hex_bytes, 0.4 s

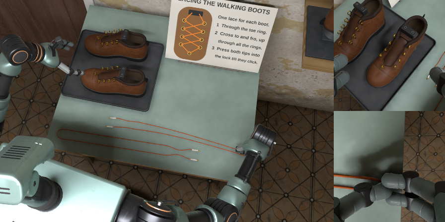R 342 1378 352, 0 100 0, 99 0 -14, 0, tips 0 -6 130, 12 0 131, -12 2 131. L -319 1090 622, 54 78 31, 45 5 -89, 100, tips 0 59 145, 12 -58 147, -12 -58 147. Base. Camera 2144, 1 93 36, 100 -1 0

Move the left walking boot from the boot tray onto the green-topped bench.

800800800800800800D2C8006E783480092B81D800934821800800800800800800350800800800800800800800800800800800800
